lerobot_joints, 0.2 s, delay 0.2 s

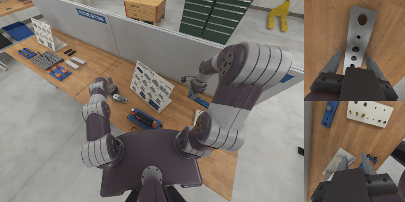R joints 20 1 25 111 0 42 72, 356 -298 314, 0 -1 -100, -100 4 0, 43. L joints 12 83 10 41 1 46 -134, 585 300 21, 0 -1 -100, -85 52 0, 78. Torso joints 856. Base. Camera 10 -6 866, 50 -4 -86, -9 -100 0
{"right_j1.pos": 20.4, "right_j2.pos": 1.1, "right_j3.pos": 25.3, "right_j4.pos": 111.4, "right_j5.pos": -0.3, "right_j6.pos": 41.9, "right_j7.pos": 72.1, "right_grip.pos": 46, "left_j1.pos": 12.1, "left_j2.pos": 82.9, "left_j3.pos": 9.6, "left_j4.pos": 41.0, "left_j5.pos": 0.6, "left_j6.pos": 46.5, "left_j7.pos": -133.9, "left_grip.pos": 83, "t1.pos": 856.3, "forward.pos": 0.0, "left.pos": 0.0, "turn_left.pos": 0.0}

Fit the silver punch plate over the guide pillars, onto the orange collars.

{"right_j1.pos": 20.4, "right_j2.pos": 1.1, "right_j3.pos": 25.3, "right_j4.pos": 111.4, "right_j5.pos": -0.3, "right_j6.pos": 41.9, "right_j7.pos": 72.1, "right_grip.pos": 46, "left_j1.pos": 12.1, "left_j2.pos": 84.3, "left_j3.pos": 9.3, "left_j4.pos": 40.0, "left_j5.pos": 0.6, "left_j6.pos": 46.2, "left_j7.pos": -133.9, "left_grip.pos": 83, "t1.pos": 856.4, "forward.pos": 0.0, "left.pos": -0.1, "turn_left.pos": 0.0}
